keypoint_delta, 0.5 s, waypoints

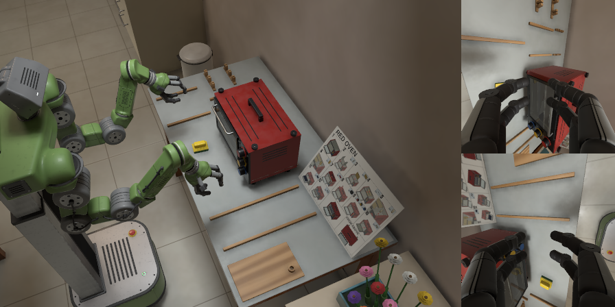R -122 1220 865, 39 91 16, -84 42 -34, 40, tips 18 -28 146, 18 28 146, -18 28 146, -18 -28 146. L -276 1173 1323, 63 73 26, 68 -68 28, 30, tips 18 23 146, 18 -23 146, -18 -22 147, -18 23 147. Base. Camera 1442, -3 77 64, 100 5 0

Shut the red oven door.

R500500500504498501497502498t500499500i500500500m500500500r500500500 L491492504495508498485510494m500500500r500500500 B500500500
